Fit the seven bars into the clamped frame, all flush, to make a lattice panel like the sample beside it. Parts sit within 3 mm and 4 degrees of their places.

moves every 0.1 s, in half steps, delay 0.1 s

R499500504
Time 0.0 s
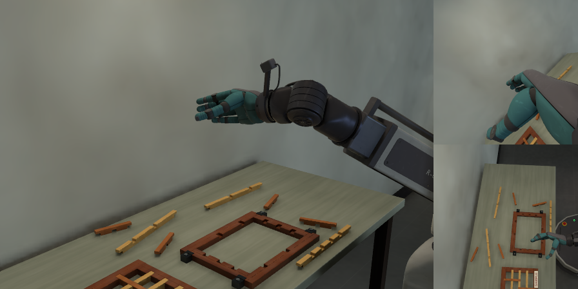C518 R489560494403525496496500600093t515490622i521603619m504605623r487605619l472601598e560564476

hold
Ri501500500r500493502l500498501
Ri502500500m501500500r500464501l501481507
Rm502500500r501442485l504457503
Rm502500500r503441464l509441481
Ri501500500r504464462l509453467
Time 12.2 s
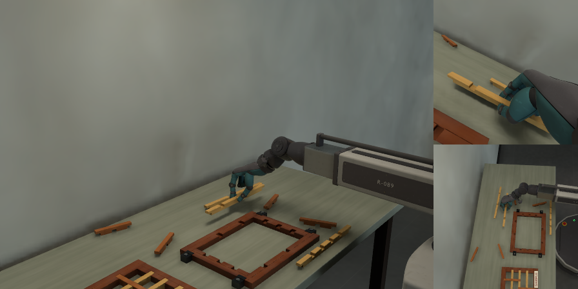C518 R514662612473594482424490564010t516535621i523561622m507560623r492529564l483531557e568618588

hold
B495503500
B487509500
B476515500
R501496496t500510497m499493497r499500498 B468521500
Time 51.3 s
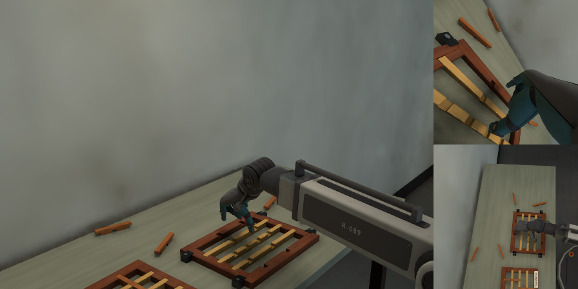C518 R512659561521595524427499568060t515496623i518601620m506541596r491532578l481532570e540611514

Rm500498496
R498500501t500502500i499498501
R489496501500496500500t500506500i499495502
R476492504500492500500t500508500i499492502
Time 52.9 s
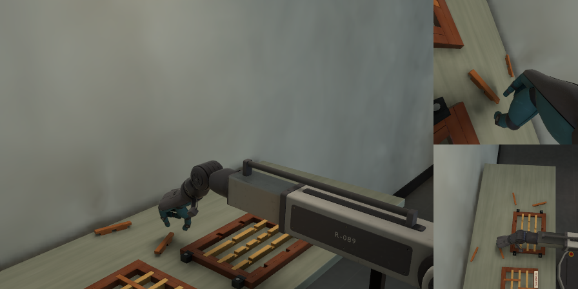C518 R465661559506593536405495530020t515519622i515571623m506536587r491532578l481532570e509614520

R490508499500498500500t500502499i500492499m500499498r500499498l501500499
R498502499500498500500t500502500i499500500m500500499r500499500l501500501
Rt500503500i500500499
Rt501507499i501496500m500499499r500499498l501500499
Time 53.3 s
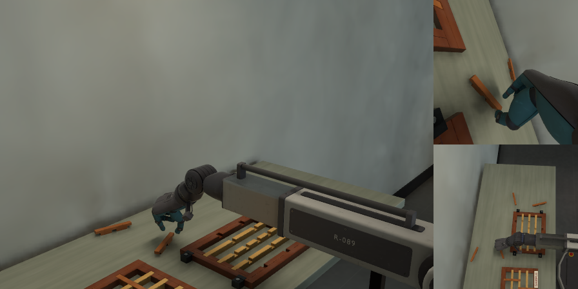C518 R462662558505593537404495527014t515522622i515566623m506536586r491531577l482532570e507616520

R499502502t500502500i500502500m500500501r499500500l500501500
R499506502r500501500l500501501
R499510502499500502500r500500501
R500512500i500502500
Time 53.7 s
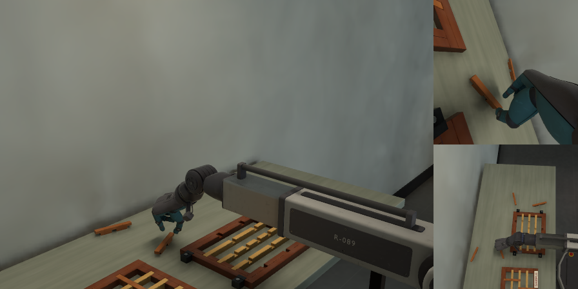C518 R462663558505593536404495526012t515526622i515568623m506536586r491531578l482532570e507616520

R500512500
R500510500r500500499
R501510502t500502500i500496500
R501512502t500505500i501493499
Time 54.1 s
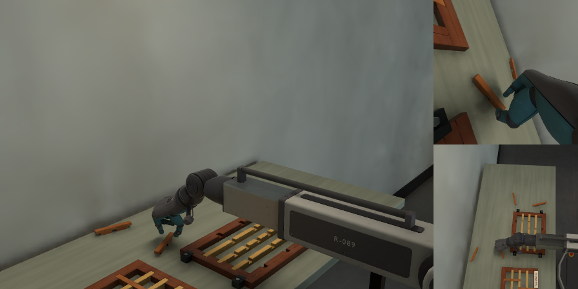C518 R462665558504593536404494526013t515525622i515570623m506536587r491531579l482532570e507618520

R499512502t500505500
R499512502t500505500
R499512502t500504500i500501500
R502512501t499504500i499502500
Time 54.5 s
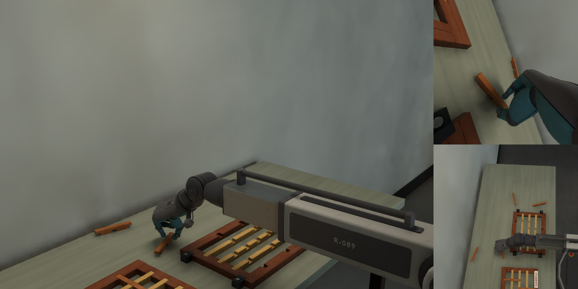C518 R462668558504593536404494526004t515530622i516563622m506536587r491531578l482532570e507621520

R502510501t499505500
Rt500505500i499502501
Rt500504500i499503501
R499500502t500504500i499506501
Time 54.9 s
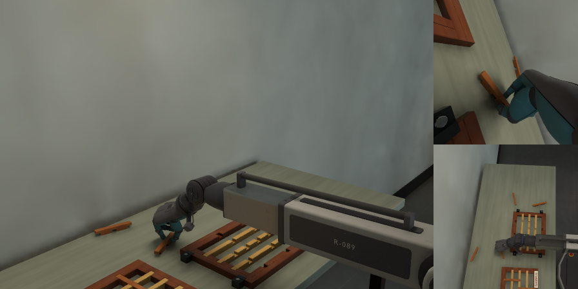C518 R462670558504593536404494526000t515536622i515565622m506536587r491531578l482532570e507622520

Rt500504500i500504500
Rt500504500
Rt500505500
Rt500501499i500499500
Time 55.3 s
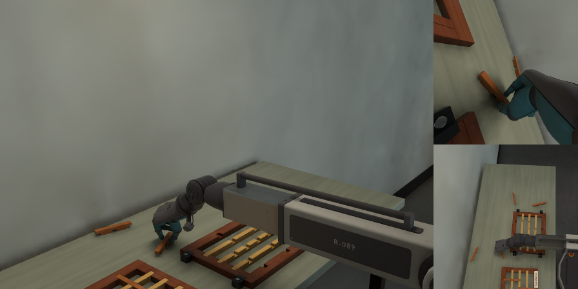C518 R462670558504593536404494526000t515539623i515570623m506537587r491531578l482532570e507622520

Rt500504498i500496500m500498497r500499497l501500498
Rt500504499i499500500m500499499r500500499l501500500
Ri500498500
Rt500502499i501497500
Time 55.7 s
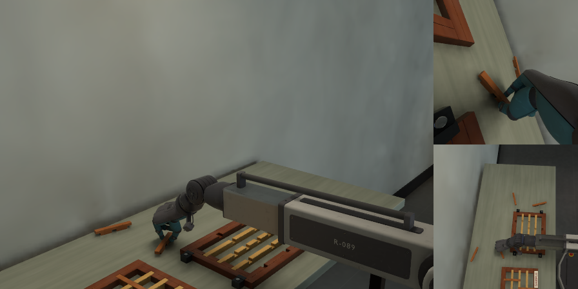C518 R462670558504593536404494526000t515541622i515569623m506537587r491531577l482532569e507622520

Rt500508496i501489498m500499497r500499497l501500499
Rt501514494i502485497m500498496r500499496l501499496
Rt501514494m500498496r500499496l502499496
Rm501498496r500499496l502499496
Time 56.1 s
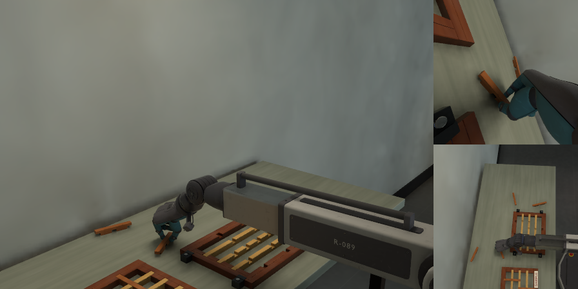C518 R462670558504593536404494526000t515541622i515565623m506536585r492531576l482532568e507622520

Rm501498496r500499496l501499496
Rm500498496r500499496l501499496
R500494500m500498496r500499496l501499496
R500482500m500498496r500499496l501500497
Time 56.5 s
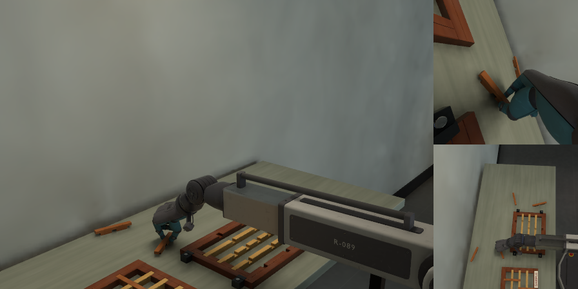C518 R462670558504593536404494526000t516541622i515565623m506535583r492529572l483530562e507622520

R504466501500498500500m500499496r500499496
R510452501500490500500m500499496r500499496l500501498
R521450497498482499500
R533460492498474499500m501499496r500500496l500501499
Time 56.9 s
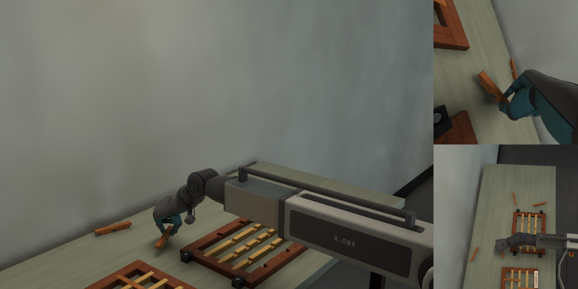C518 R463663558503593537403494524000t516541622i515565623m506535579r492528568l484530559e508617521

R544476491498466501500
R549488486498464501500m500499496
R552498483498462499500m500499496r500501498
R553500479498462499500
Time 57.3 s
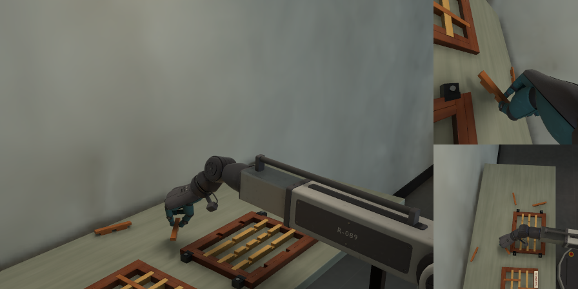C518 R471657556495593535400494501000t516541622i515565623m507534576r492528565l483531557e519612524

R556500477498462501500m500499496r500501498
R560502475496464499500
R565502472496464499500
R566502470498462499500
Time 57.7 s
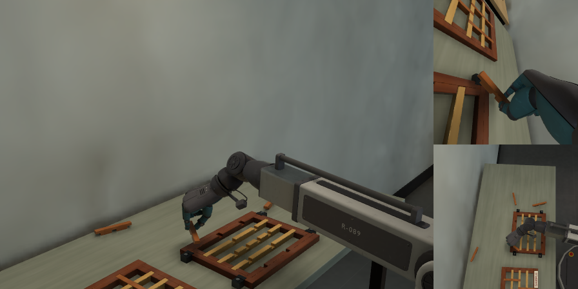C518 R482657551485594532404493475000t515541622i515565623m507533572r492529564l483531557e532612526

R569502466498462499500
R571504465497464497500
R573508465497464497500
R573514465497464497500
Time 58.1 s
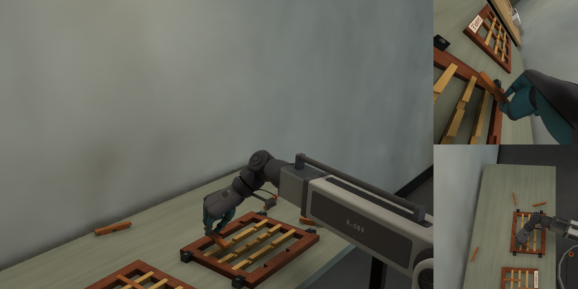C518 R497657543477594527414493450000t515541622i515565623m507533571r492529564l483531557e544612526

R568520468497468497500
R557522474497474497500
R544522481499480498500
R530520487499486498500
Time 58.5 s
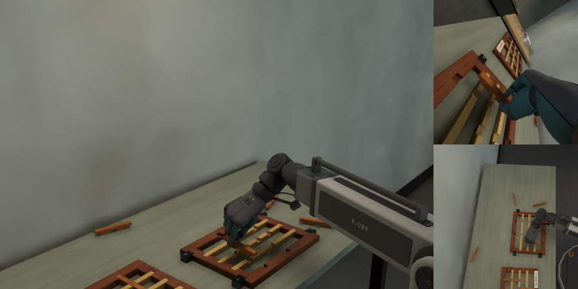C518 R510660536472594520428493431000t515541622i515565623m507533571r492529564l483531557e554614526

R516514494499492498500
hold
hold
hold
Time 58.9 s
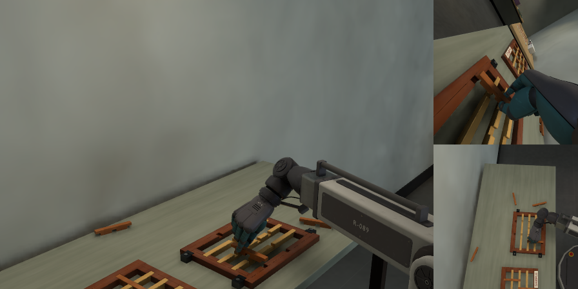C518 R515663534472594518432493427000t515541622i515565623m507533571r492529564l483531557e557616526

R499508502499500502500
R499514504499502504500
R499520504
R499522502499500502500t503513495m500500499
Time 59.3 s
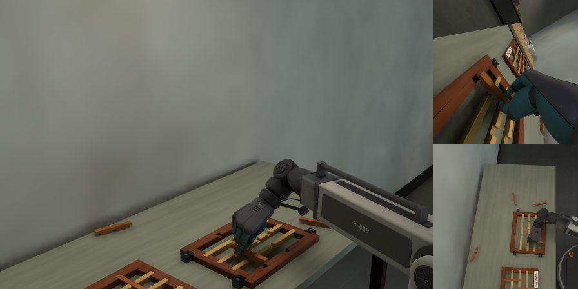C518 R514665534471594517432492427000t515541622i515565623m507533571r492529564l483531557e557618526

R501520502500498500500
R501514502500496500500
R500510500500500500500
R496510499499506498500
